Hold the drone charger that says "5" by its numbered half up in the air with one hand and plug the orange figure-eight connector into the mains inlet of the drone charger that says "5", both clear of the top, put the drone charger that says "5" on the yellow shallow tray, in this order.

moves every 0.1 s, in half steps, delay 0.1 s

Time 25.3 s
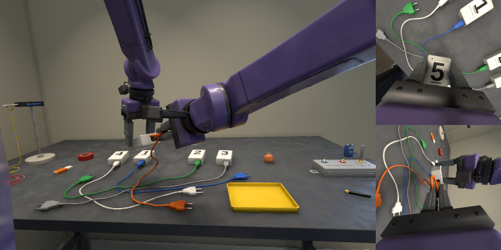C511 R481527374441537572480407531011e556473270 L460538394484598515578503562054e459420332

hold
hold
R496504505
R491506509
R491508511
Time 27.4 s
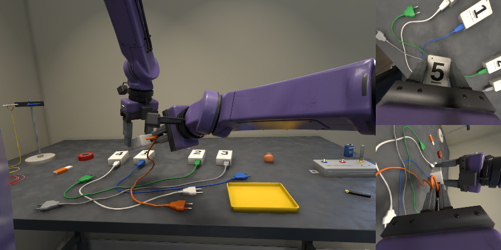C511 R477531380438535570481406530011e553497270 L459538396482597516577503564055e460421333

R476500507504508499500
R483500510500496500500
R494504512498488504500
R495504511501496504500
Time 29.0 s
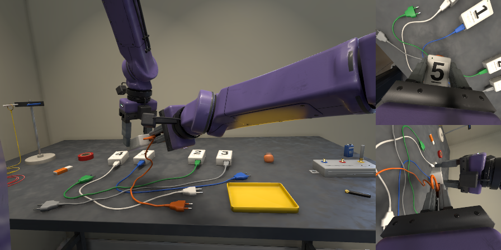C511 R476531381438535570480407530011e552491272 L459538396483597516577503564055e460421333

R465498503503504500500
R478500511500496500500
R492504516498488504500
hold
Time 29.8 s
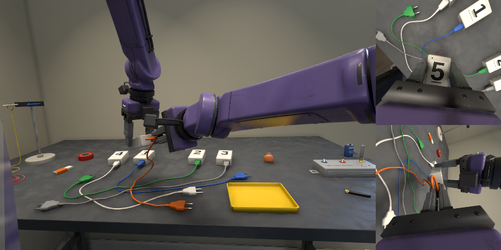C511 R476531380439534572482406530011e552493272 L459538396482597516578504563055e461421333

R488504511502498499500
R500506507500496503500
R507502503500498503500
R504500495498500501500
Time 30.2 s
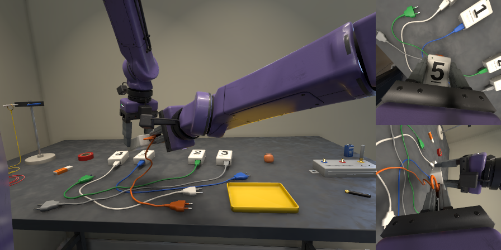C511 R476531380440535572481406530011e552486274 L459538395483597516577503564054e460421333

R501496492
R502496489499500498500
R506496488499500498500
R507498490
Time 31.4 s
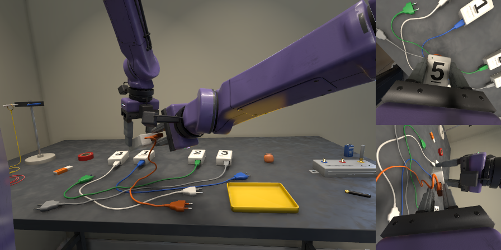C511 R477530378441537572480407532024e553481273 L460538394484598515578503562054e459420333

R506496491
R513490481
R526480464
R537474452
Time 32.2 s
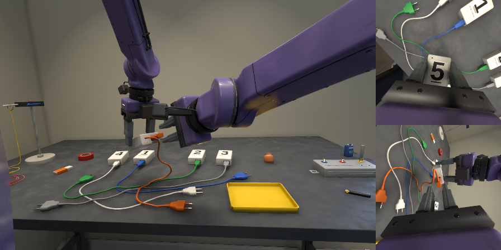C511 R484526370441537572480407531024e560473267 L461538394484598515578503562054e457419334

Le431492537
Le428496540
Le424500542
Le420506543
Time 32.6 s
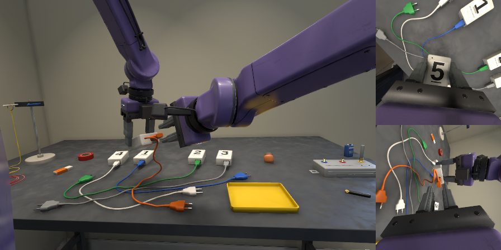C511 R483526370441537572480407532024e560473267 L460538394484598514578503562054e446418340

Le417514545
Le412520546
Le409530548
Le406538548
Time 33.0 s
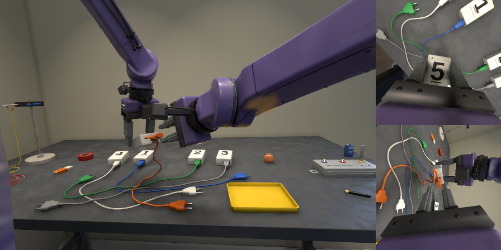C511 R483526370441537572480407532024e560473267 L460538394484598514578503562054e432419347

R504498492 L503500498e414544545
R524486465 L515500497502504499500e449534532
R548476436 L531502492503508500500e493518517
R567470412 L560502484508516501500e537504508
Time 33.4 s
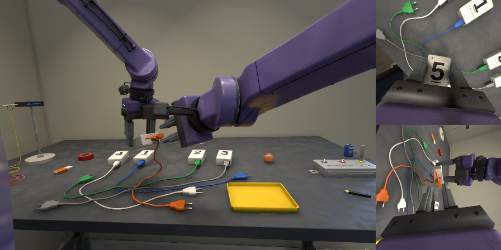C511 R485525368441537572480407532024e561472266 L461538394485598515579503562054e418426355

R571470400 L586504475511522502500
R570472398 L611506470514530502500
R565474402 L622510467514532502500
R558476409 L627510468516534501500
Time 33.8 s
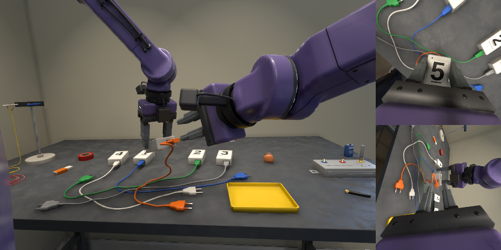C511 R497520352441537572480407532024e572467251 L476539390485596523586501551054e427426356

R551480419 L630512466516536501500e606512483
R539486438 L632510464516536501500e604518480
R527490459 L631510463516536501500e600522475
R512494479 L632510464516534501500e597526470
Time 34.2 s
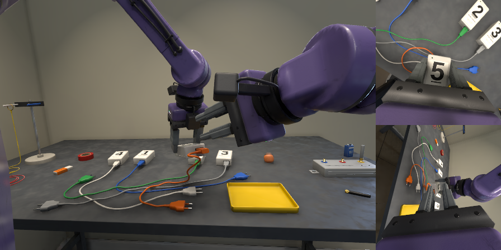C511 R506517339441537572480407532024e580473232 L498541385489593535595499532054e446428353

L630510466516536501500
L630510466516536501500
L632510464516536501500
L632512464516534501500
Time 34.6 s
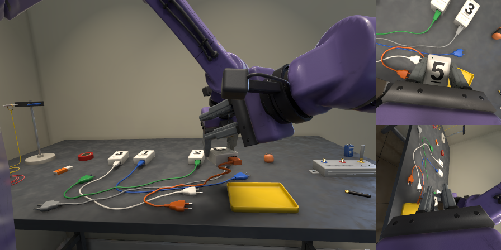C511 R507516337441537572480407532024e581475228 L520543379496589545599498512054e462433348

L626520466516534501500
L603542473513528501500e569562475
L574562479509520499500e554570493
L540562491504512499500e537560503
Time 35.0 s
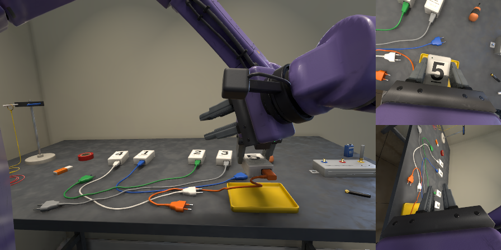C511 R507516337441537572480407532024e581475228 L540548374504585552600499494054e476441342

L516548498e521540505
L503526500
hold
hold
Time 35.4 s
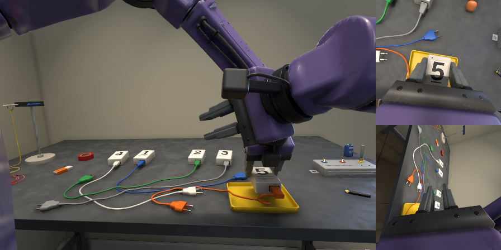C511 R507516337441537572480407532024e581475228 L544556373506585553600499491054e481450342

hold
hold
R500500500 L501510504
L502522506
L502534506501500502500
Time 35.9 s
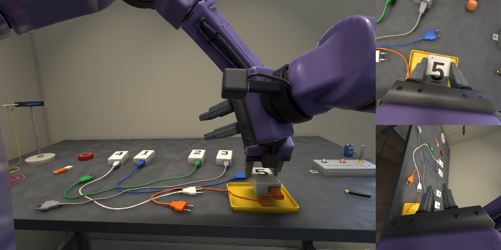C511 R507516337441537572480407532024e581475228 L543556373506585553600499491054e481450342

L502536503
L501532502
L500528500
hold
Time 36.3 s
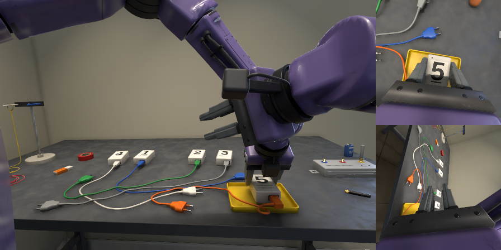C511 R507516337441537572480407532024e581475228 L544563374505584554600500491054e484455342

L499508498
hold
hold
L500500500500498500518
hold
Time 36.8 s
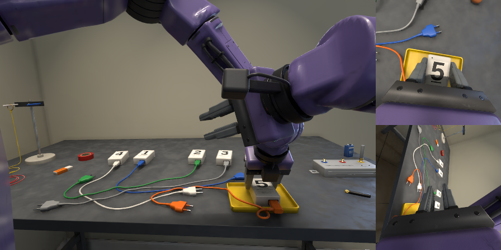C511 R507516337441537572480407532024e581475228 L544565374505584554600500491054e485456341

hold
hold
L500496497
L499488491
L498472484
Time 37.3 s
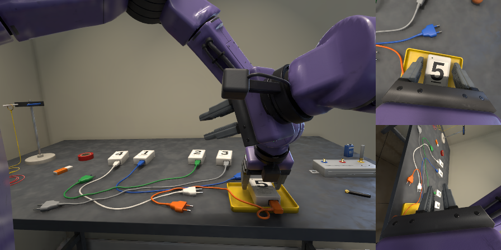C511 R507516337441537572480407532024e581475228 L544565374505584554600500491072e485457341

L496454474
L496432471e480446492
L496412471e471436494
L498402480
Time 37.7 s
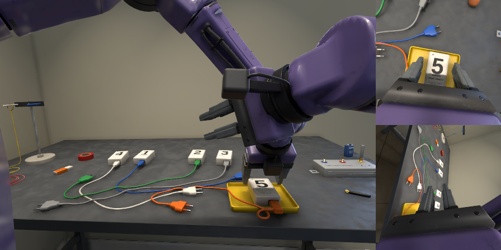C511 R507516337441537572480407532024e581475228 L543558371505584554600500491072e483451340

L497404490
L498422497
L500444500
L500468500
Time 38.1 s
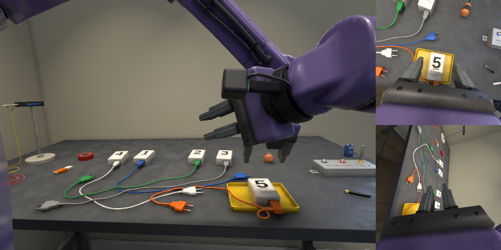C511 R507516337441537572480407532024e581475228 L543542368505584554600499491072e478440339

L500484500
L500494500
hold
L500500500499500498500
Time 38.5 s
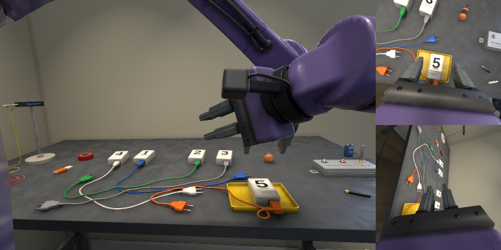C511 R507516337441537572480407532024e581475228 L543538368505584554600500491072e476438339

L500500500
hold
hold
hold
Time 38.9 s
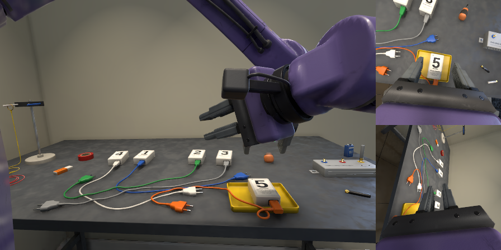C511 R507516337441537572480407532024e581475228 L543538368505584553600499491072e476438339

hold
hold
hold
hold
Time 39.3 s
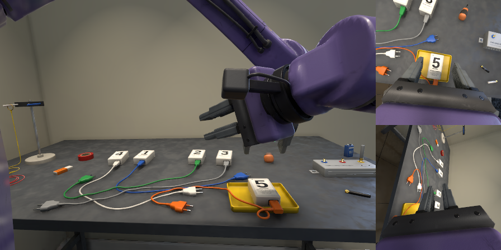C511 R507516337441537572480407532024e581475228 L543538368505584553600499491072e476438339

hold
hold
hold
hold
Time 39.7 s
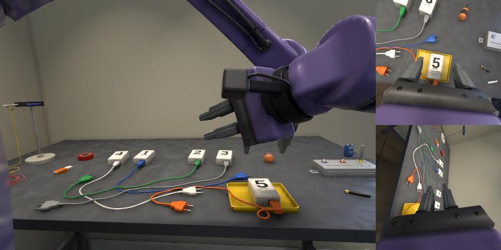C511 R507516337441537572480407532024e581475228 L543538368505584553600499491072e476438339

done
